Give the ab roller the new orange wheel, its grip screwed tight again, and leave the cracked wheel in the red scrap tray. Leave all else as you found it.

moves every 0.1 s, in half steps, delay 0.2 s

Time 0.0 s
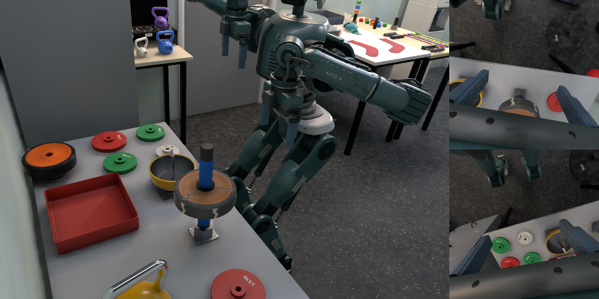C533 R511594526499600500542501409110e472549590 L538613448500600500541500409110e609580436

hold
B500501499
B502504498
B503509495
B505514493
B506518490
B508521488
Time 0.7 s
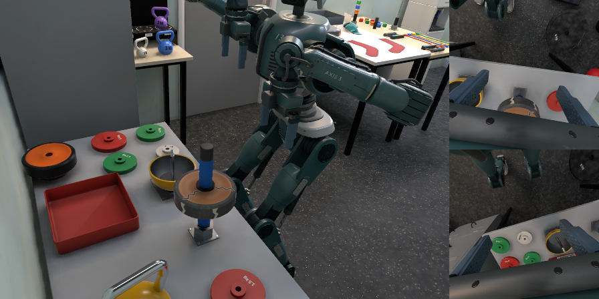C533 R511594525499600500541501409110e472549589 L537612446500600500540500408110e608580433

B509525486
B510528485
B511531483
B512533482
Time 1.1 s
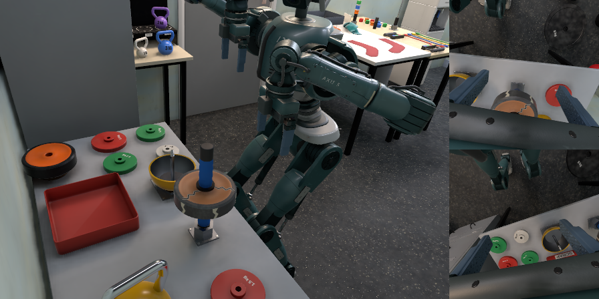C533 R510594517499600500538500408110e474549583 L534612438500600500537500407110e604580423

B512534481
B513536480
B513537480
B513537480
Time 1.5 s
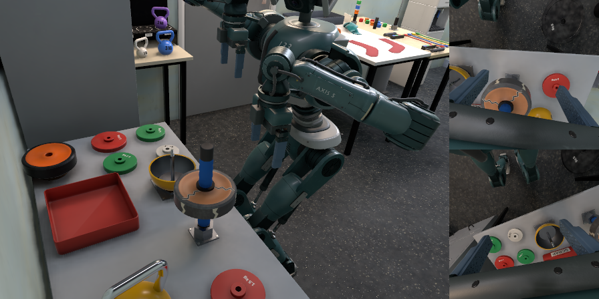C533 R509594505499600500533501406110e476549573 L528613425500600500532500405110e598580406

B514537480
B514536479
B513535480
B512533482
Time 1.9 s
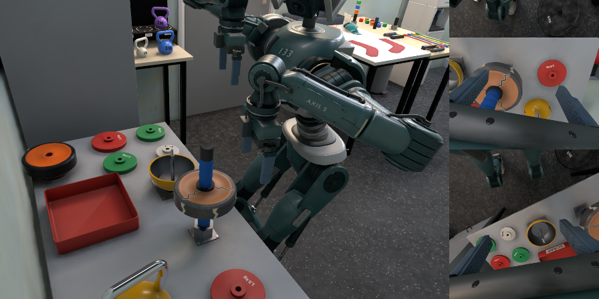C533 R506594492499600500527501404110e478549561 L521613411500600500526500403110e589580387

B511531483
B510528485
B508524486
B507521488
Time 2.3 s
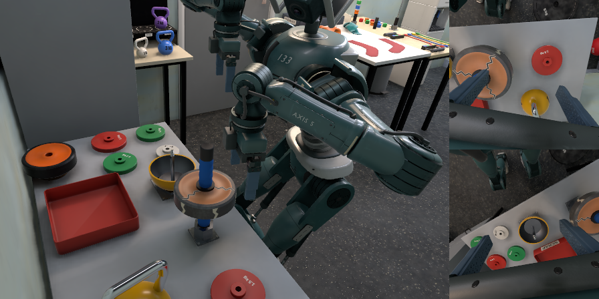C533 R503594480499600501522501402110e479549551 L513613398500600500520500402110e580580371

B506518490
B505514493
B503509495
B502504497
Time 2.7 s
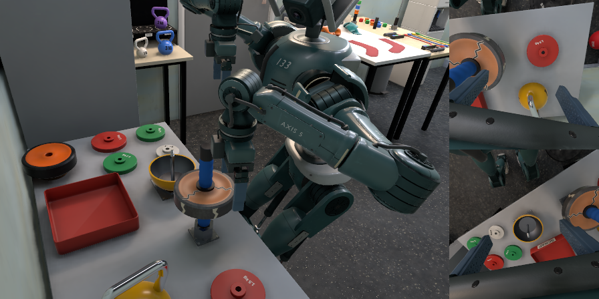C533 R501594473499600501518501402110e479549544 L508613390500600500517500401110e573580361

hold
hold
hold
hold
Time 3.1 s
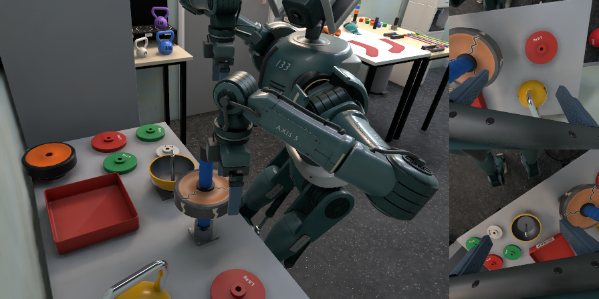C533 R500594471499600501517501401110e479549543 L506613388500600500516500401110e571580358

R500510497490500499500
R497520495480502499500
R495528493471502496500
R495532490466502497500
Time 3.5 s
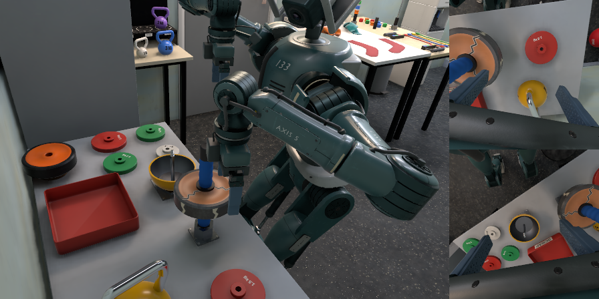C533 R500595470500600496517496401110e479550544 L506613388500600500516500401110e571580358

R495534490463504497500
R495534490463504497500 L500498500500506500500
R494534489464502496500 L499488504500532500500
R494532489464502496500 L498476506500562500500
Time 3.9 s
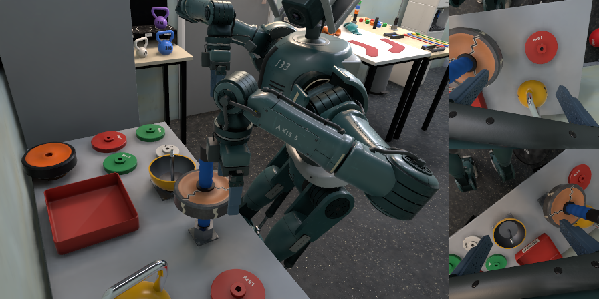C533 R499602468502595470514470406110e475559555 L506613388500600500515500401110e571580358

R494534489461502496500 L496472507500586500500
R495534488463502497500 L497470510500600500500
R493534486463504497500 L494466519500606500500
R493536483463504497495 L492462525500608500497
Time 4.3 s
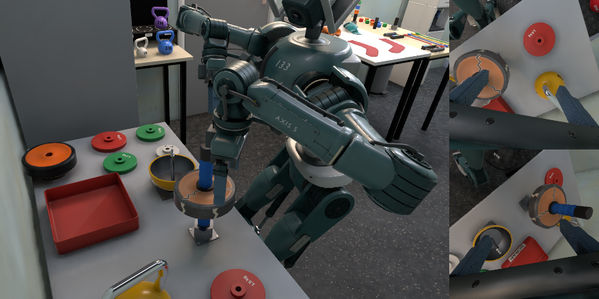C533 R498610466504583444512444418110e473572567 L505608390499600500465500406110e570578358

R493538483463502497500 L488460529500608500500
R493538483463502497490e517572536 L488462532500608500488
R493538481463504497500 L487474536500608500500
R491538479461504496489 L483486544500608500486
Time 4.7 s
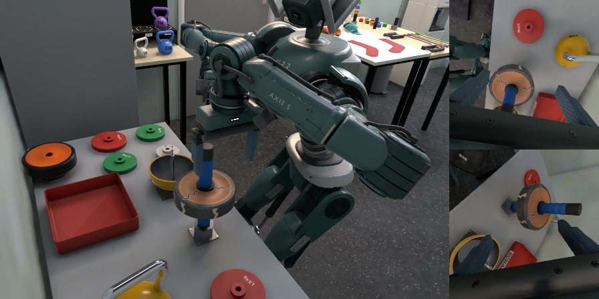C533 R497617462505564423508423436101e475588576 L503599395500600500408500461103e565571359

R491540479461502496500 L482492548500608500500
R491542479463502497489 L482492548500610500488
R491542477463504497500 L484496547500608500500e465476512
R492542475463504497490 L484500547500606500489e467476514
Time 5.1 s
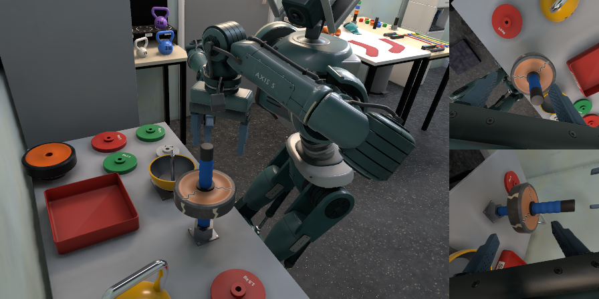C533 R495626458505539408505408461081e480606583 L500596405500600500409500541080e558565361

R492542475464502496500 L484502547502606501500e464482514
R493540478466502497495 L483502544503608500494e463488513
R494534482473502498500 L486502535501610498500e467492511
R496524489480502499500 L491502526500606500495e474496509
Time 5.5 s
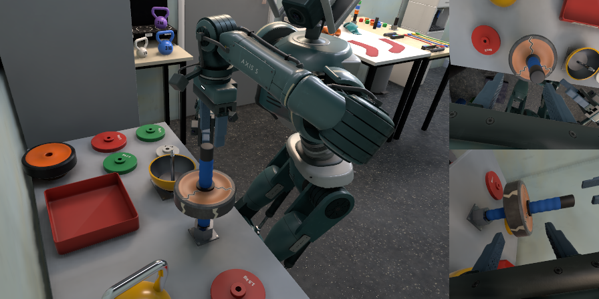C533 R494635452504513401501401487063e489625583 L496596415500600500467500594061e550560364

R497510495490502499500 L493502523502594501500e478500507
L493502520502576501500e481498507
L495500512500544500500
R500500500500500500500
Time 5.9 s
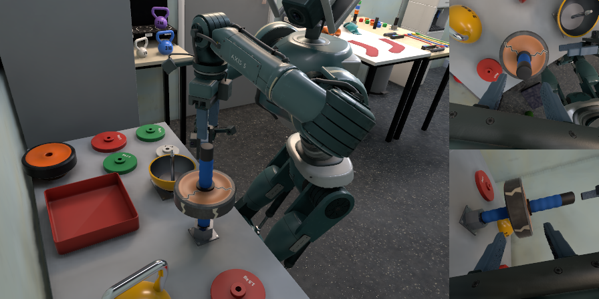C533 R493639450503500400500400500062e494633581 L494596422500600500540500592055e544559366

L500500500500502500500
hold
L500504500500500500497
L500520497
L501540496500500500496
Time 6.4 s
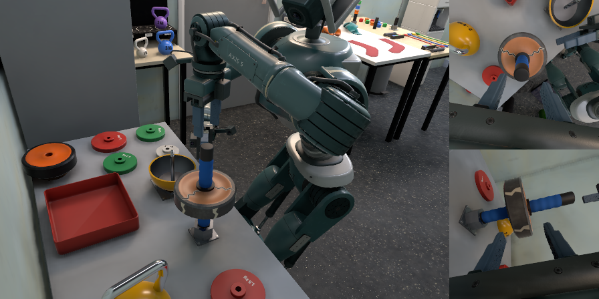C533 R493639450503500400500400500062e494633581 L494596423500600500552500586055e542558367

L502558494
L501564496500500500497
L500564497
L500560497e502518494
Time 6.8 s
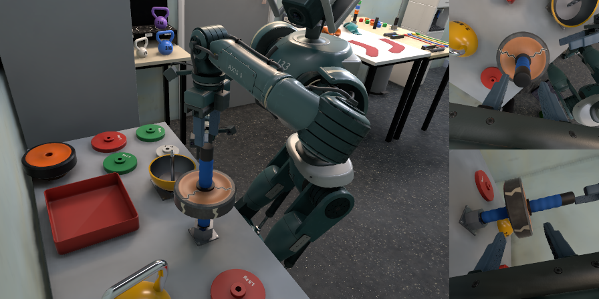C533 R493639450503500400500400500062e494633581 L494604422500600500552500586048e542562365

L501550498
L500538500
L502522501
hold
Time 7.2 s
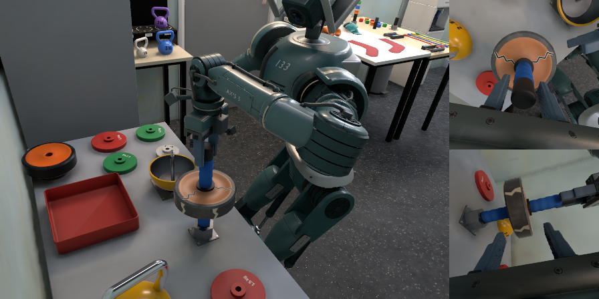C533 R493639450503500400500400500062e494633581 L494617421500600500552500586045e543566364

L500500500
L500500500500500500460
L500500500500500500460
L500500500500500500460
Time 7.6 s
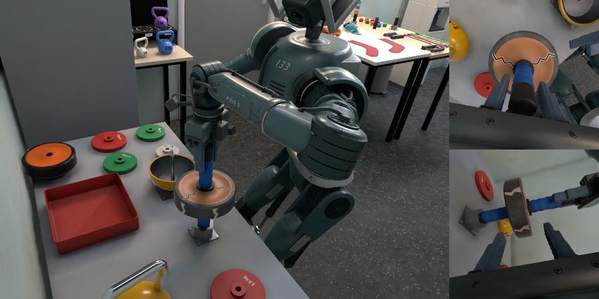C533 R493639450503500400500400500062e494633581 L494620421500600500552500586045e543567364

L500500500500500500466
hold
hold
hold
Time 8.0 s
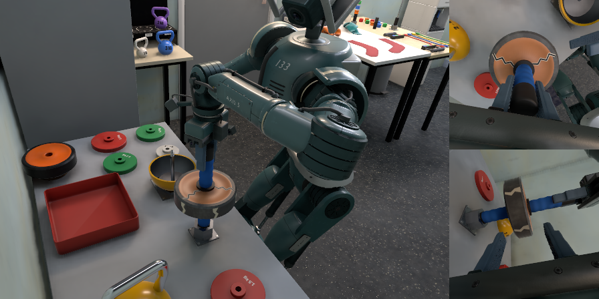C533 R493639450503500400500400500062e494633581 L494620421500600500552500586032e543567364

hold
L500500500500466500500
L500500500500432500500
L500500500500410500500e503490503
L499500502500396500500
L499500502500388500500
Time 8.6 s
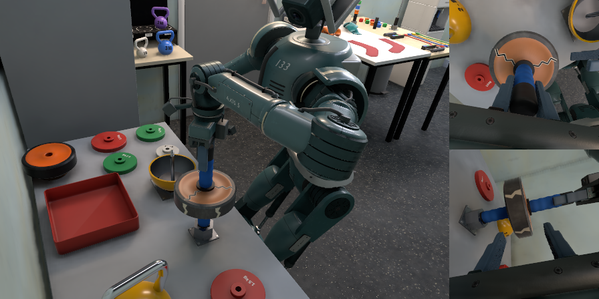C533 R493639450503500400500400500062e494633581 L494620421500600500522500598032e543568364

L500500503500388500500e503486503
L502500501500390500500
L502500501500390500500
L500500503500390500500
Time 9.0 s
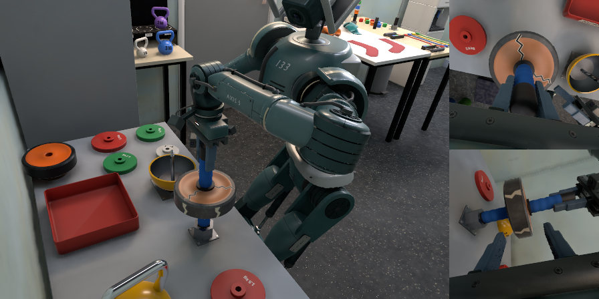C533 R493639450503500400500400500062e494633581 L494620421500600500443500582032e543565364

L500500503500390500500e502486504
L500500503500388500500
L500500503500390500500
L500500503500390500500e502488504
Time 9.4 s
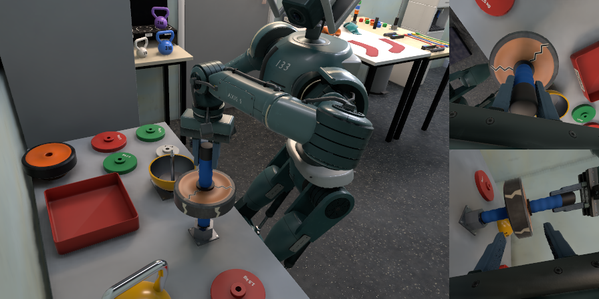C533 R493639450503500400500400500062e494633581 L494620421500600500401500513032e544563364

L499500502500390500500
L499500502500390500500
L499500502500388500500e500490503
L499500502502388501500
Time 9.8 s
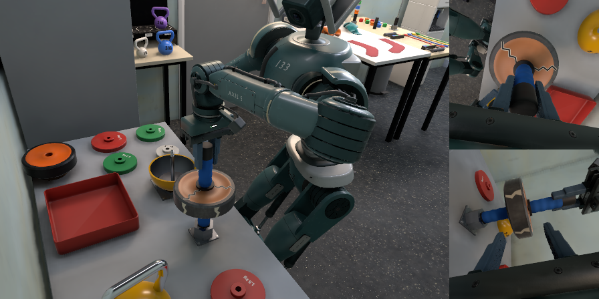C533 R493639450503500400500400500062e494633581 L494620421500600499423500436032e544561365

L499500502502390501500e506482505
L499500502502390501500
L499500502502390501500e501504498
L499500502502390501500
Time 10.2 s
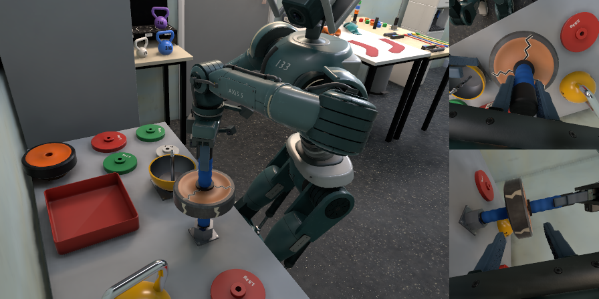C533 R493639450503500400500400500062e494633581 L494620421500600499496499400032e545558366

L500500500502388501500
L500500500502388501500
L500500500502390501500e501506498
L499500502502390501500
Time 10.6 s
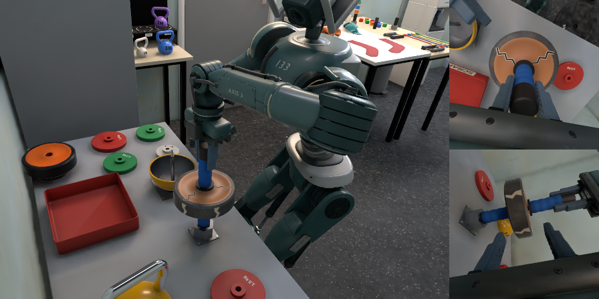C533 R493639450503500400500400500062e494633581 L494620421500600499571499430032e545558366

L499500502502392501500
L499500502500404500500
L500498500502420501510
L500500500502454501500e506492502
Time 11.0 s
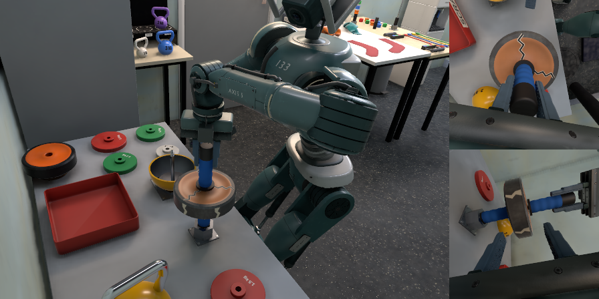C533 R493639450503500400500400500062e494633581 L494620421500600500600500503032e545558366

L500500500500484500500
hold
L500500500500506500500
L500500500500532500500
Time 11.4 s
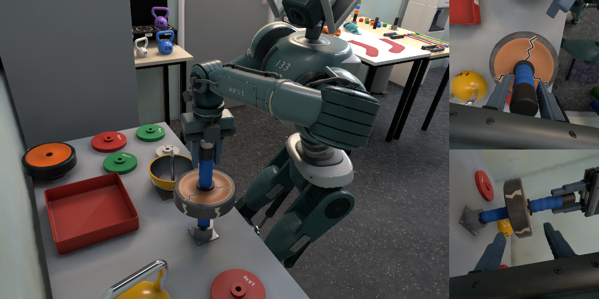C533 R493639450503500400500400500062e494633581 L494620421500600500595500532042e545556367

L500500500500562500500
L500500500500588500500
L500500500500602500500e498510496
L500500500501608498500
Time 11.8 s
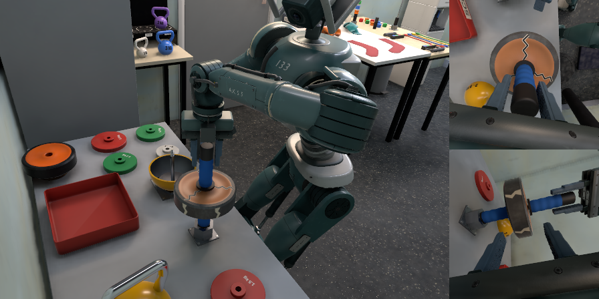C533 R493639450503500400500400500062e494633581 L494619421500600500600500500042e545557366

L500500500501608498500
L500500500500608500500e498510496
L500500500500608500500
L500500500500608500500e500506497
